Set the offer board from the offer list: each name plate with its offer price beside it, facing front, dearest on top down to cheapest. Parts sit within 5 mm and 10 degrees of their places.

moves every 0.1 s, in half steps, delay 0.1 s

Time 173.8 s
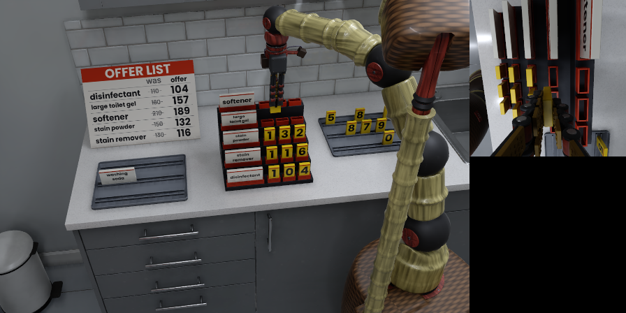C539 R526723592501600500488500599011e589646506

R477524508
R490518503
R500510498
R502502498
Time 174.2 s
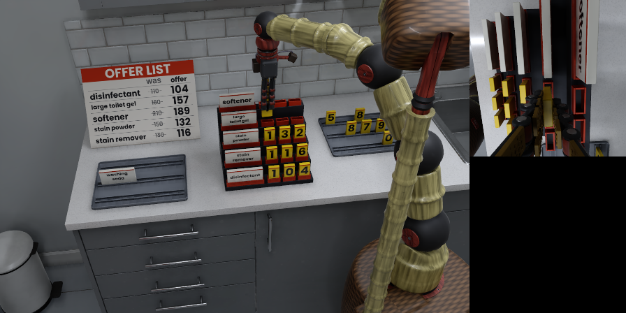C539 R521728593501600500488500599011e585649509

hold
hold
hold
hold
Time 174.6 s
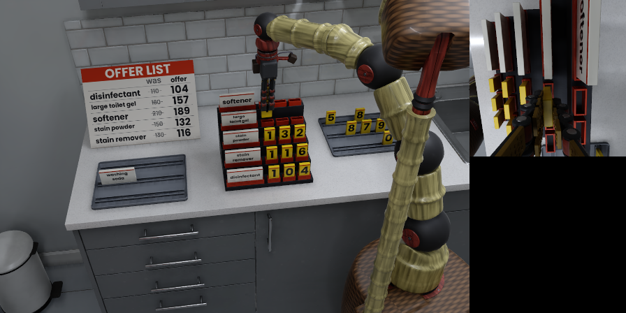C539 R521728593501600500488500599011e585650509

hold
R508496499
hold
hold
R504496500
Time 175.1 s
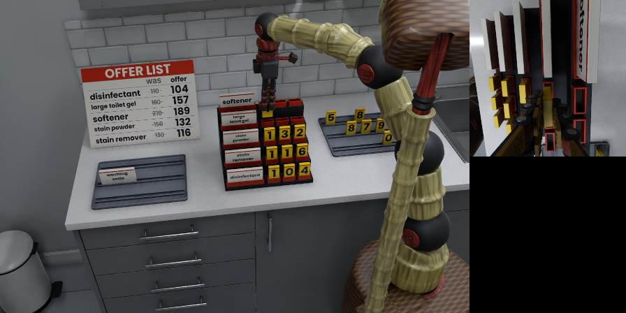C539 R522728593501600500488500599011e585649509

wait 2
R504504500
R504514502500502500500
R504520502
R502520502
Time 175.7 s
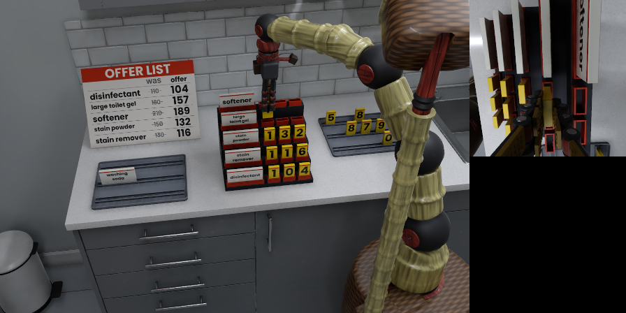C539 R522730594501600500489500599011e585650510

R502518500
R504518498
R504518498
R504518500
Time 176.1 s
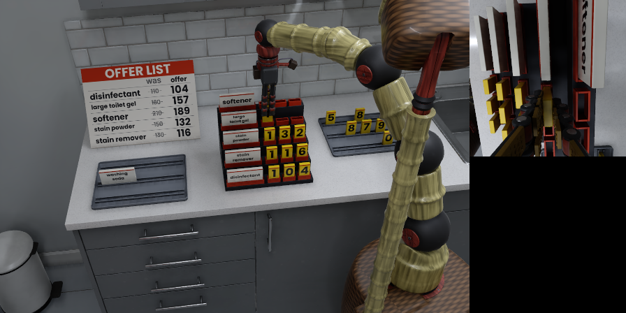C539 R522735594501600500489500599011e585650510

R502510500
hold
R502498498
hold
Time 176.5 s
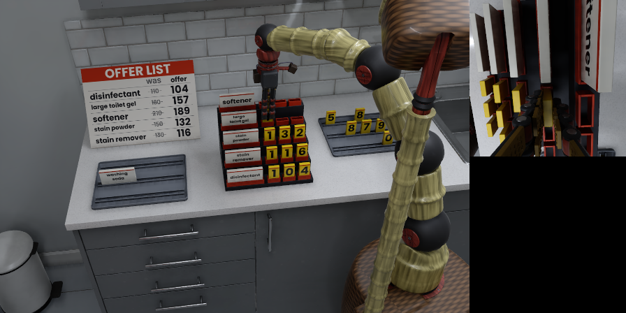C539 R522738594501600500489500599011e584651511

R504498498500500500515
hold
R504498500
hold
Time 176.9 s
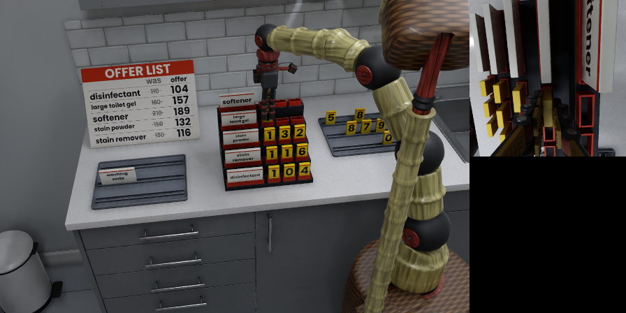C539 R522738594501600501489500599011e584651510

hold
hold
hold
R504488498
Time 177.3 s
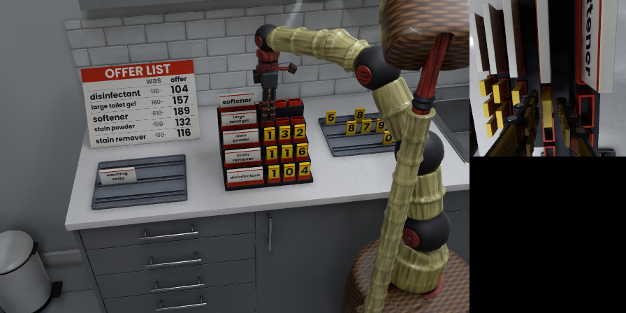C539 R522738594501600500489500599026e584651511

R504478498
R504456500
R506434501
R528428516
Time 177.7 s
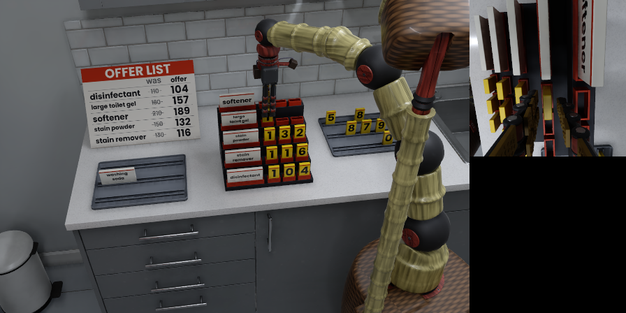C539 R522732594501600501489500599026e585650510

R554436537
R580460557
R590486566
R595508568
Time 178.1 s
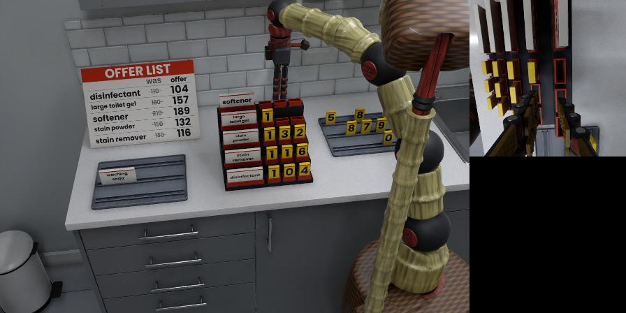C539 R534721603501600500489500599026e589649512

R593516568
R593516568
R594512566
R592522564502500500500
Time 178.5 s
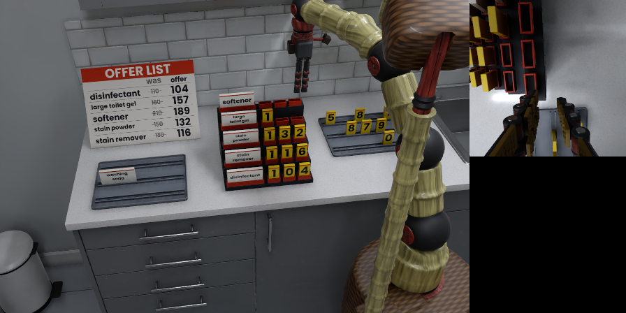C539 R553725618500600500489500599026e594651520

R588538562
R582558557
R573570553
R567578548
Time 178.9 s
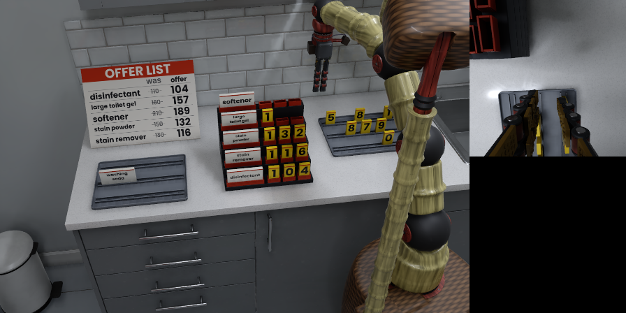C539 R571734630500600499489500599026e600656528

R562580544
R554578537
R543574530
R528564520
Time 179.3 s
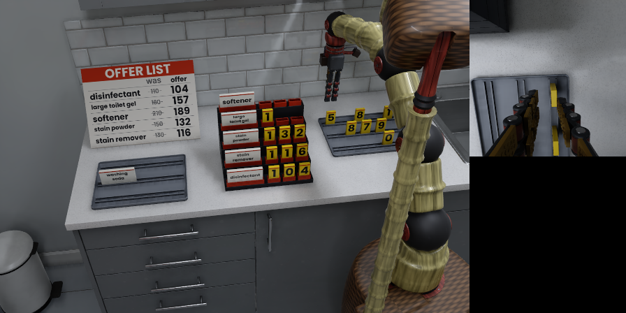C539 R584751640500600499489501599026e604662537

R517554510
R508538503
R502522500
R500508498
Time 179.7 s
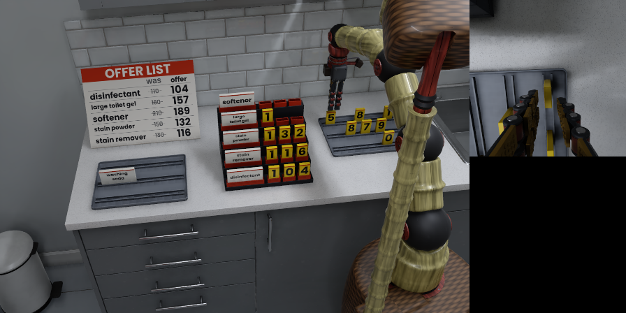C539 R587762643500600500489500599026e605667541

hold
hold
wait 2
R498496496
R496496496
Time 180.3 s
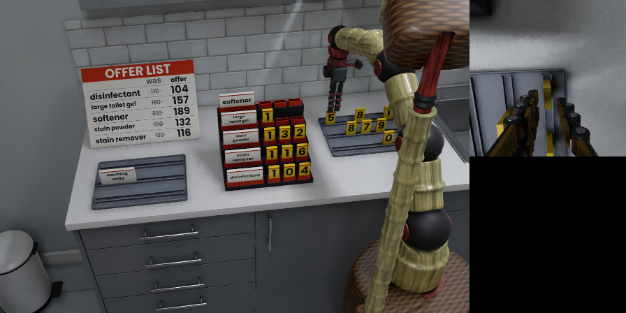C539 R587763643500600500489500599026e605667542

R496496496
hold
hold
hold
R500504498
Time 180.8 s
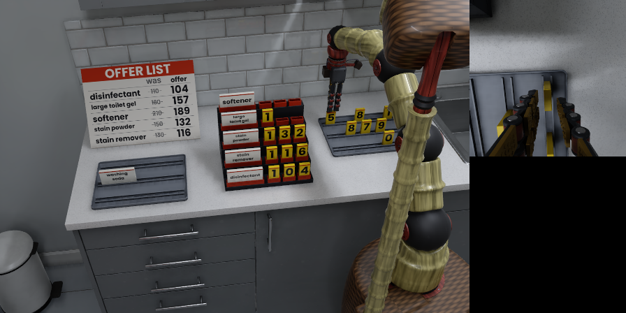C539 R586763642500600500489500599026e605667541

R502514498
R502528498500502500500
R500536498
R500538496
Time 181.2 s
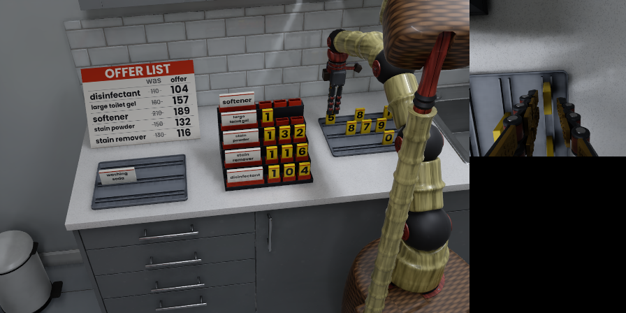C539 R587768643500600500490500599026e605668542

R500530496
R500520496
R500510498
hold
